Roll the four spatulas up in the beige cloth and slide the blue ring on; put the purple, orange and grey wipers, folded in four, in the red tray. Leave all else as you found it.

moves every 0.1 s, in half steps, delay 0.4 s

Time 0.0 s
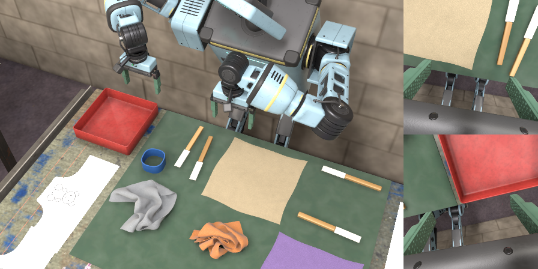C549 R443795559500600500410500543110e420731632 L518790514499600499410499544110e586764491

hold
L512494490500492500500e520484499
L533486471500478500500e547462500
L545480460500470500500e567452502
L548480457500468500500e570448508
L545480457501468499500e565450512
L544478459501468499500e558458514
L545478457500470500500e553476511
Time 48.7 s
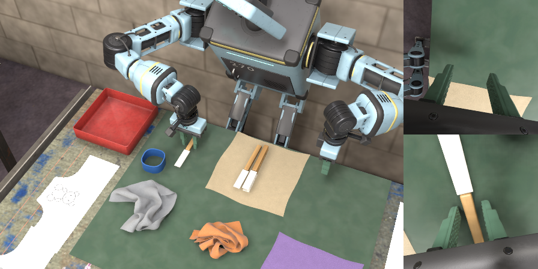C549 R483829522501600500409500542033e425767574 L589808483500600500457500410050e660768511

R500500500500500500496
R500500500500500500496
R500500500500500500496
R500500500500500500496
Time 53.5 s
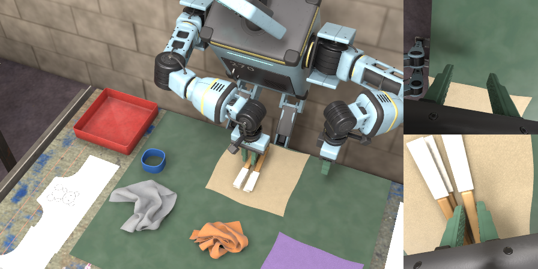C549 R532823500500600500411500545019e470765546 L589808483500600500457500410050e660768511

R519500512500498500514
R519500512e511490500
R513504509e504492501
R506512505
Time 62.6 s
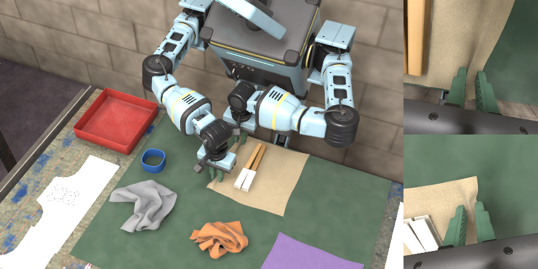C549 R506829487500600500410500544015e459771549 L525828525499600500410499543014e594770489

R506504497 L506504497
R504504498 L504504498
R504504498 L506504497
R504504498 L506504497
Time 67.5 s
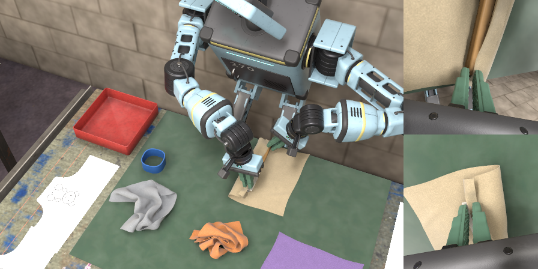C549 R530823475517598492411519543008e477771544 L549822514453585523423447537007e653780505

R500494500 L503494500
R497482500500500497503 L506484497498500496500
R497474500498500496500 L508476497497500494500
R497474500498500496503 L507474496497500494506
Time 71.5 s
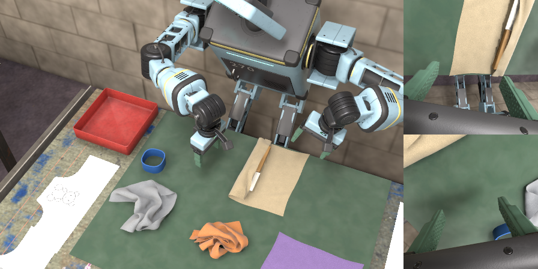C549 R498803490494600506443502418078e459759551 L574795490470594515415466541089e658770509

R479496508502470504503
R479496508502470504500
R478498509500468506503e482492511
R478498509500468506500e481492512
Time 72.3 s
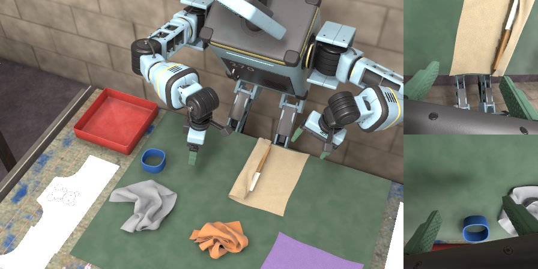C549 R488801494484599502488500401090e452758554 L574795490470594515415466541089e658770509

R473508511491472513500
R475506509492472512500
R473508508492472512503
R473506508491474513500
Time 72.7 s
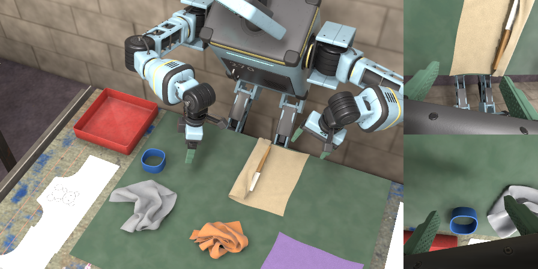C549 R482802496478597494511497401094e446757558 L574795490470594515415466541089e658770509

R475506509491474513500
R476506508492472512500
R473508508492472512504
R473508508491472513500
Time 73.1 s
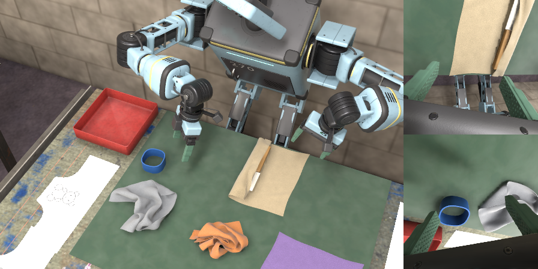C549 R476803498471594482533492406097e439757563 L574795490470594515415466541089e658770509

R475506509491472513500e470498532
R475506509491472513500e471496534
R476506508492472512504
R476506508492472512500
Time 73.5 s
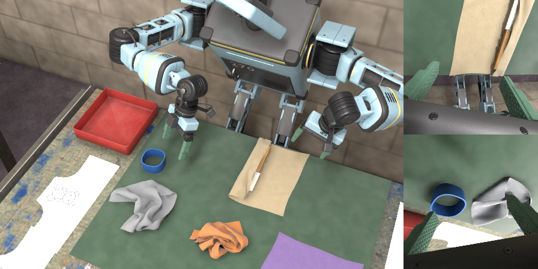C549 R471805499468589469553490416101e432757568 L574795490470594515415466541089e658770509

R475506509491472513500
R476506508491472513500
R478506509492472512503
R478506509492474512500
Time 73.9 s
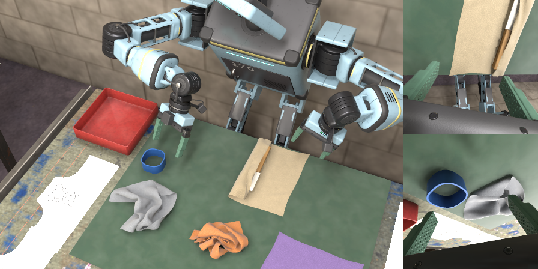C549 R465806501467584456571491430105e426757576 L574795490470594515415466541089e658770509

R476506508491474513500
R478506509491472513500
R478508509491474513500
R482518502483484512500
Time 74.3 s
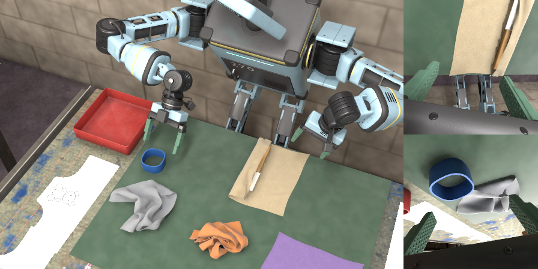C549 R460807503470577444585495448108e419760584 L574795490469594515415466541089e658770509

R489528495476496511500
R490534493472500509500
R491530495473500508500
R496520499485500505500e499518501
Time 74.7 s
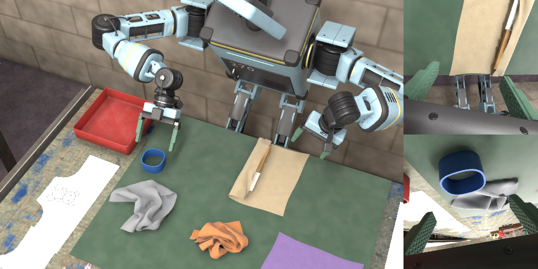C549 R455809505475569432594500466108e413763594 L574795490470594515415466541089e658770509

hold
hold
hold
R500514494500498500497
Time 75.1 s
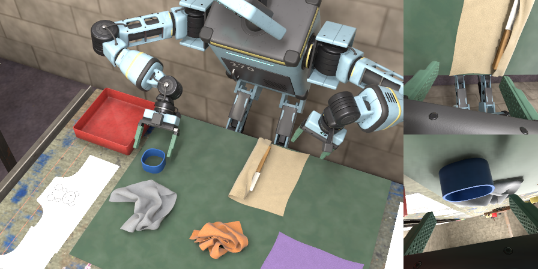C549 R453816504472554421594500466108e411772597 L574795490470594515415466541089e658770509

R501526490
R502532489500496500495
R502530489500496500500
R500524492
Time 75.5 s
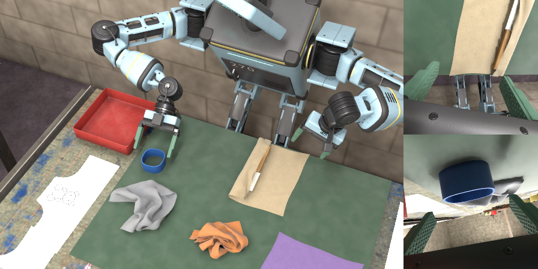C549 R453816504472553420594500467106e411772597 L574795490470594515415466541089e658770509

R498516493
R498514493
R498512493
hold
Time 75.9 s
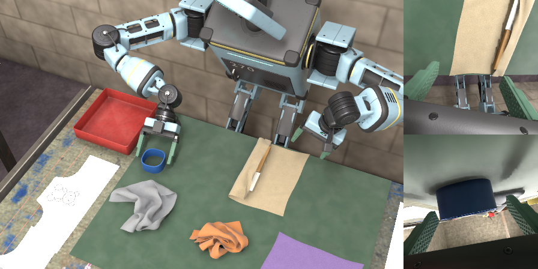C549 R454823501474553419595500469100e412775595 L574795490470594515415466541089e658770509

R500502500
R500502500500498500496
hold
R500500500500500500496
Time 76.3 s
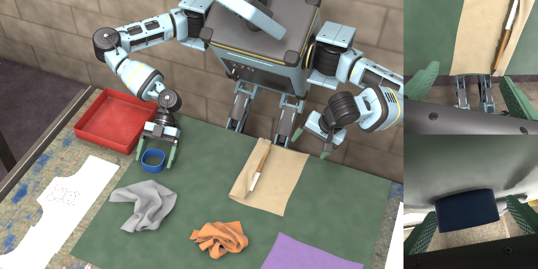C549 R453826500474553419595500469100e412777594 L574795490470594515415466541089e658770509

hold
R501500501500500500495
R500500500
hold
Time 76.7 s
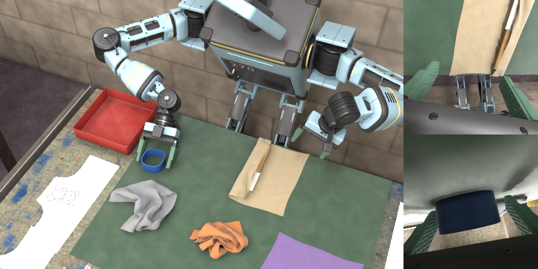C549 R453826500474553419595500470096e412777594 L574795490470594515415466541089e658770509

R500500500500500500496
hold
R500500500500500500496
hold
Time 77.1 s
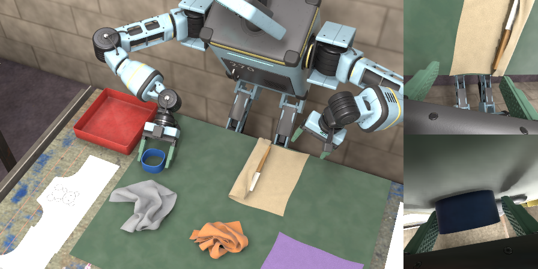C549 R453826500474553419595500470087e412777594 L574795490470594515415466541089e658770509

R500500500500500500496
hold
R500500500500500500496
hold
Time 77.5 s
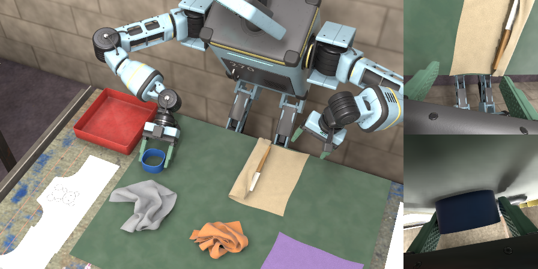C549 R453826500474553419595500470079e412777594 L574795490470594515415466541089e658770509

R500500500500500500496
hold
R500500500500500500496
R500500500500500500505
hold
R500498500
R500484500
R500472500
R500466500
R500466500501502499500
R497462506510508495500
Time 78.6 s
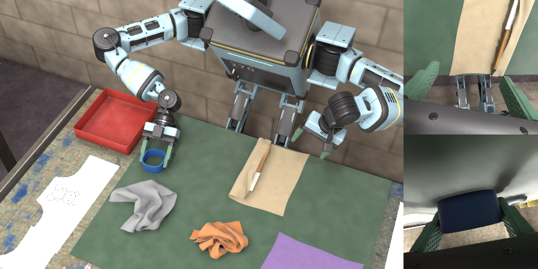C549 R453826500474553419595500470074e412777594 L574795490470594515415466541089e658770509

R498458511520516491500
R498456514525520488500
R498456514527520489500e516446482
R498456514525518491500
